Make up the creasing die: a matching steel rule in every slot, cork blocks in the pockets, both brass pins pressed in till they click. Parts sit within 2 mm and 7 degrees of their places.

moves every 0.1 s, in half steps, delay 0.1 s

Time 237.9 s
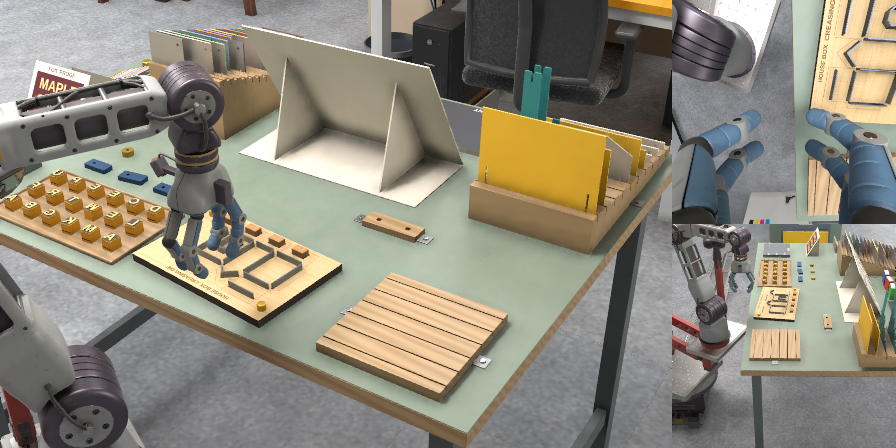C532 R450693544500600500558500581045t519470647i518530647m482530647r482469647e364644508

hold
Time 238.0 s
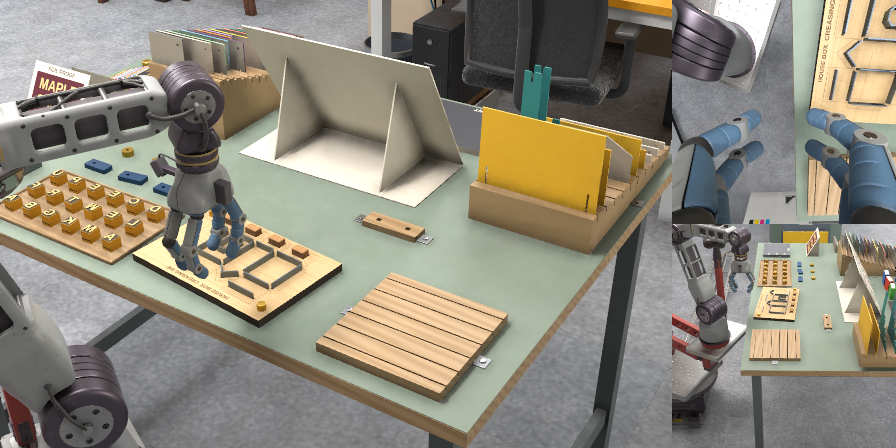C532 R450693544500600500558500581045t518470647i518530647m482530647r482469647e364644509

done
